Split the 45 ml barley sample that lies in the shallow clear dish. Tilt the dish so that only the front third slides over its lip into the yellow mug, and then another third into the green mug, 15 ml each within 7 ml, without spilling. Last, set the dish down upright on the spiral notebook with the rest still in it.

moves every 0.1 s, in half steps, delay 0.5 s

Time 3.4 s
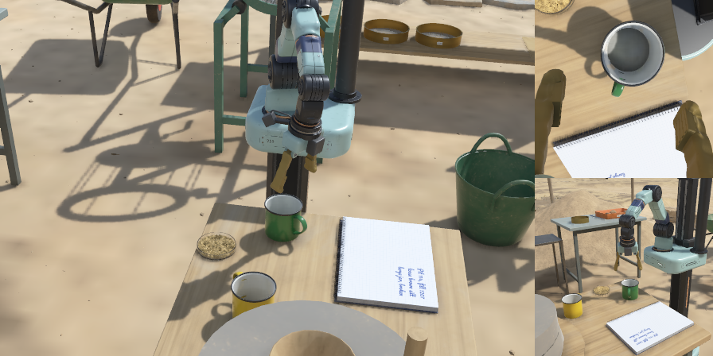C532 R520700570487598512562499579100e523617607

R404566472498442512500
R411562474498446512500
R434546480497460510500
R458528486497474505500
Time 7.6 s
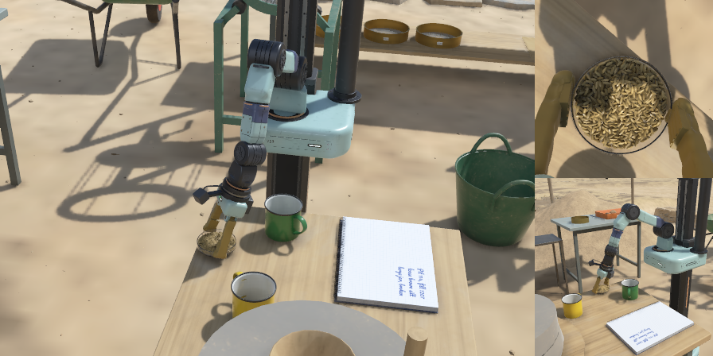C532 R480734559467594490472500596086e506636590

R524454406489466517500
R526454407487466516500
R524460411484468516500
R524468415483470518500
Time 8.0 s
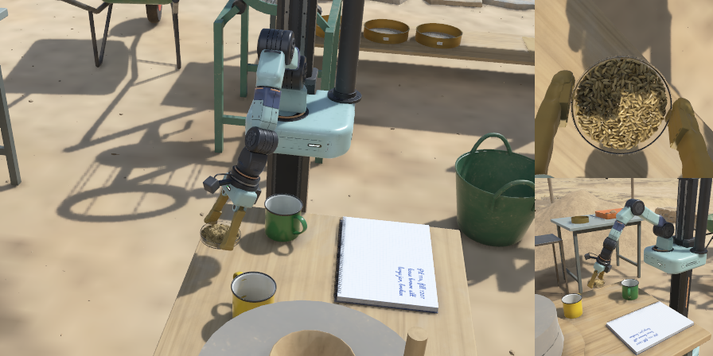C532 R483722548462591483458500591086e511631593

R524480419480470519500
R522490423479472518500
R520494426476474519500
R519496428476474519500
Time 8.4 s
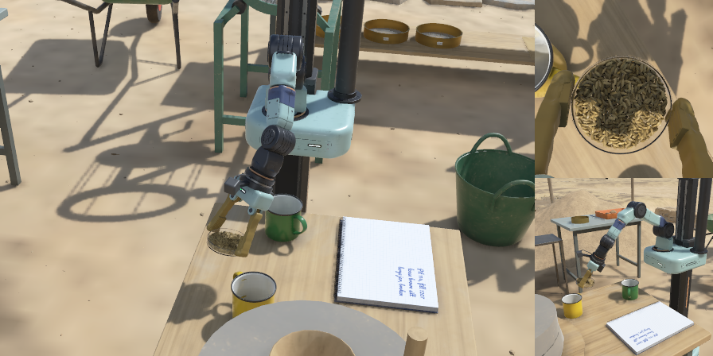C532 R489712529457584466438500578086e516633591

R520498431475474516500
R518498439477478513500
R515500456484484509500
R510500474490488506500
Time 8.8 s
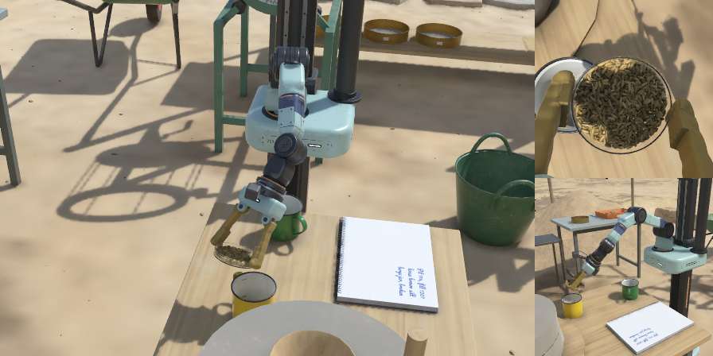C532 R493709512455572447424500564086e519639588

R505500487
hold
hold
hold
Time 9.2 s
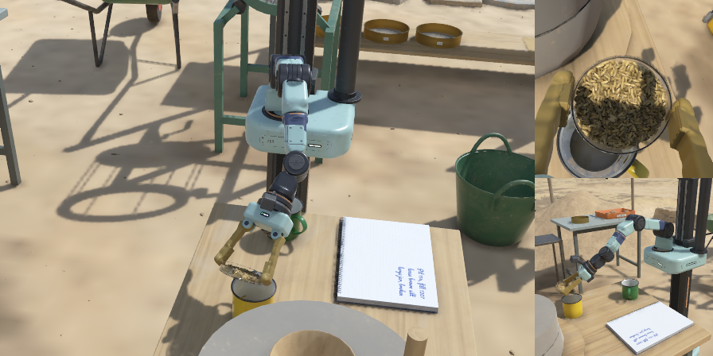C532 R497708499458557430414500551086e521646584

hold
hold
hold
hold
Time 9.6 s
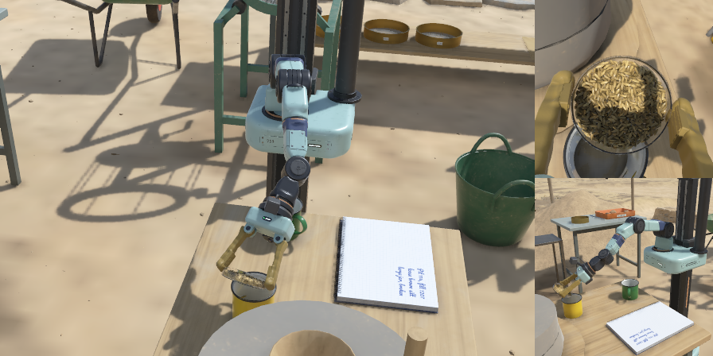C532 R498708497460554426412500548086e521649583

hold
R499502502496500503500
R499504502493500505500
R500506500490500506500
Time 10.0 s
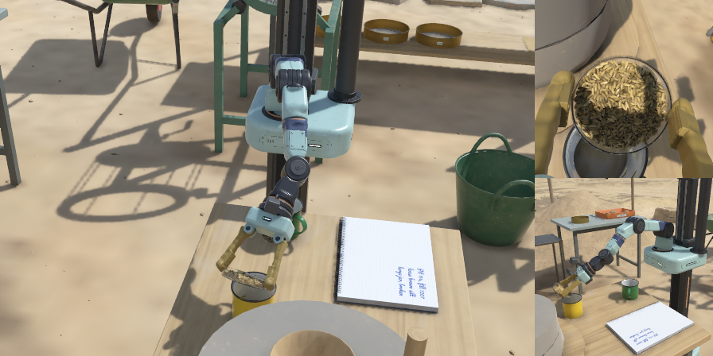C532 R498708497460555426412500548086e521649583

R501508498487500507500
R502506501484500507500
R502504501484500507500
R501498503487500507500
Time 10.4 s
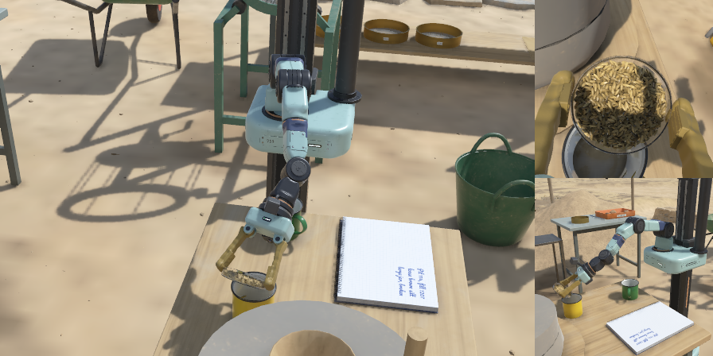C532 R498708497459553426412500548086e521649583

R501496503487500507500
R503494504486500508500
R503494504486500508500
R501494503486500508500
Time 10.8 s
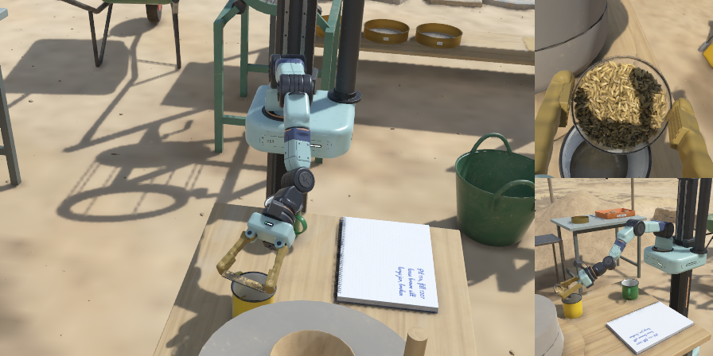C532 R498710497457543421412500548086e522652583

R501496503487500507500
R501496503487500507500
R503494504484500507500
R502494505486500508500
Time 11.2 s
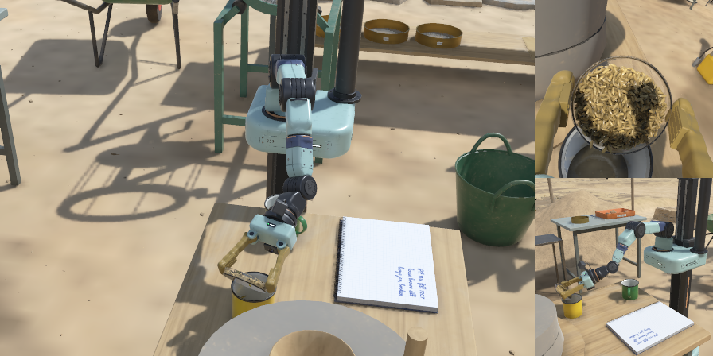C532 R499709497455533417412500548086e523654583

R501496503487500507500
R501496503490500506500
R501496503491500504500
R501498503494500503500
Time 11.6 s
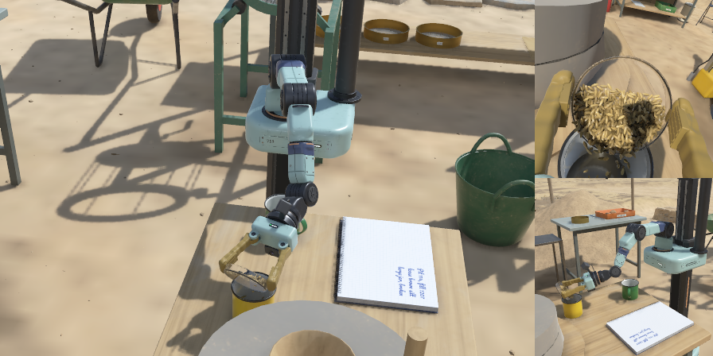C532 R499708498453522414412500548086e524656582

R502498501496500503500
hold
hold
hold
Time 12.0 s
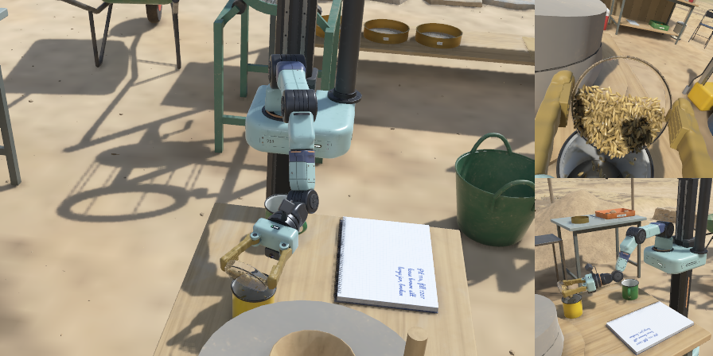C532 R499707498453513413412500548086e524660582

hold
hold
hold
hold
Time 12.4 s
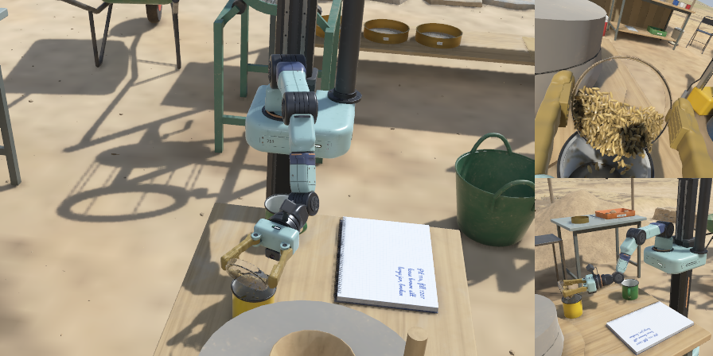C532 R500707499452510413412500548086e525661582

hold
hold
hold
hold
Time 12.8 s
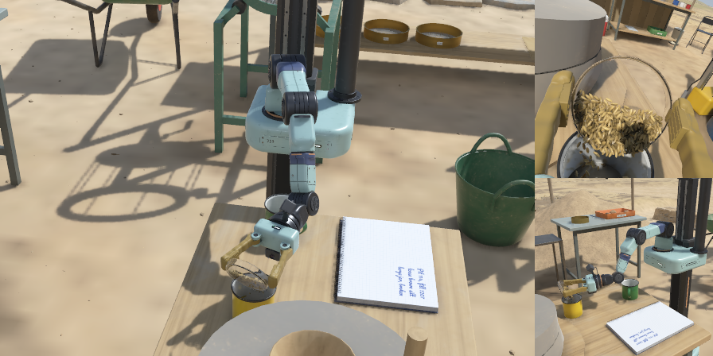C532 R500707499452510413412500548086e525661582

hold
hold
hold
hold
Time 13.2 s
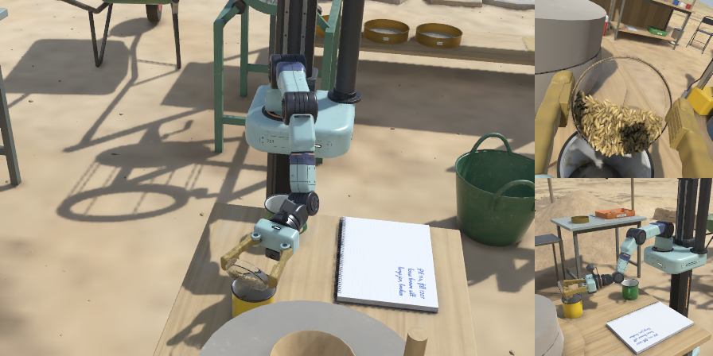C532 R500707499452510413412500548086e525661582

hold
hold
hold
hold
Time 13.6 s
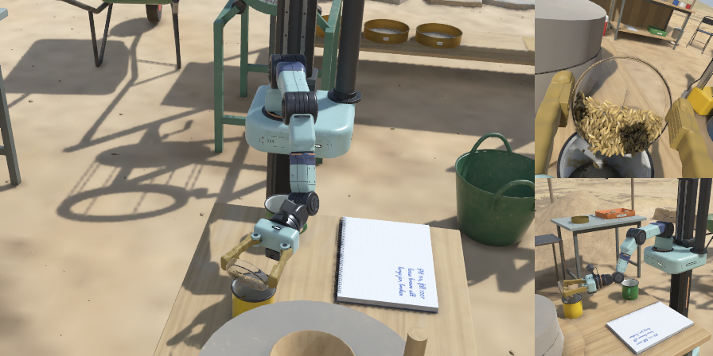C532 R500707499452510413412500548086e525661582

hold
hold
hold
hold
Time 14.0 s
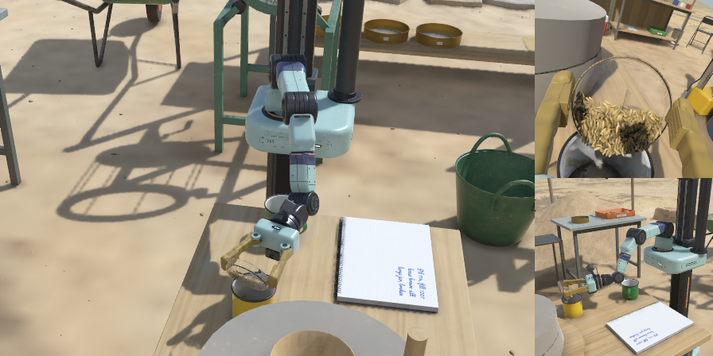C532 R500707499452510413412500548086e525661582

hold
hold
R498500499501500498500
R498500499506500497500
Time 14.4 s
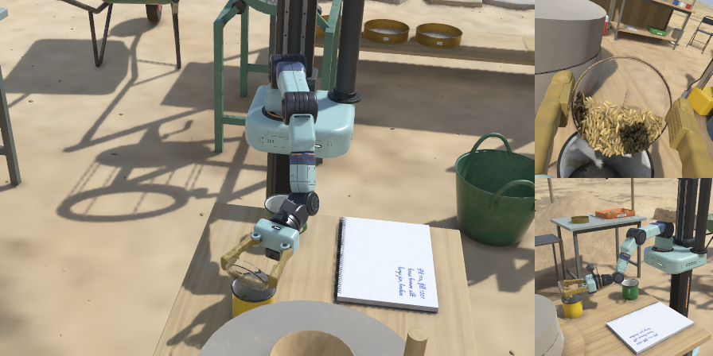C532 R500707499452510413412500548086e525661582

R496500498514500492500
R496502495520500488500
R496502495527502485500
R496502495532502483500
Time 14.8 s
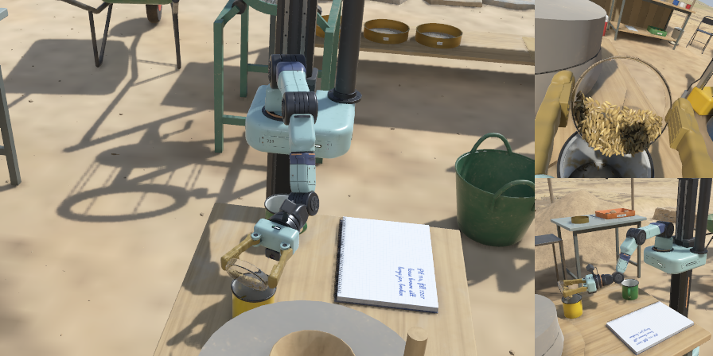C532 R500707499452510413412500548086e525661582

R496502495535500483500
R496502498533500482500
R499502513531504481500
R505500532529508480500
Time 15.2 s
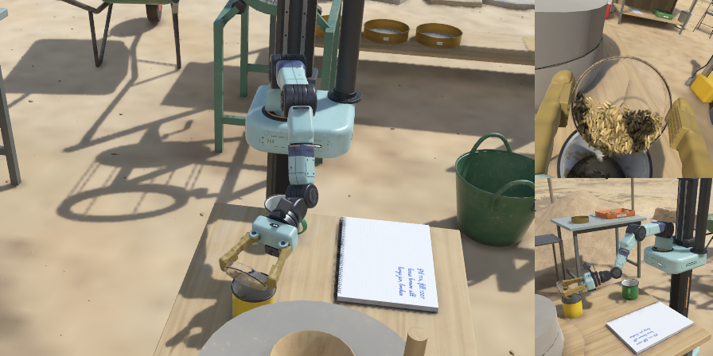C532 R499707498453523415412500548086e524657582

R509502558529512480500
R511504579528516481500
R512504594528520483500
R513504601525524484500
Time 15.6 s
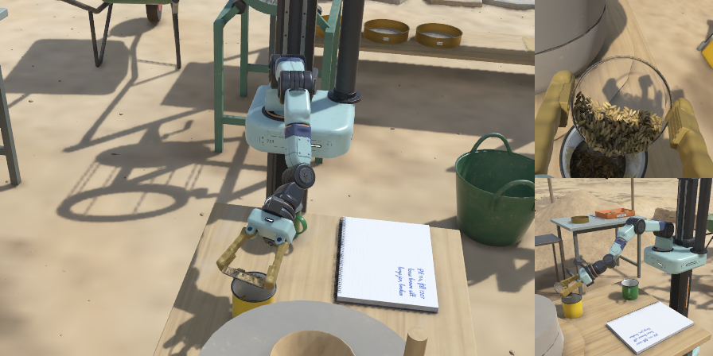C532 R498708497457548424413500549086e522650583

R512504607519526490500
R512506611512526495500
R512504611505526498500
R510502610503526499500
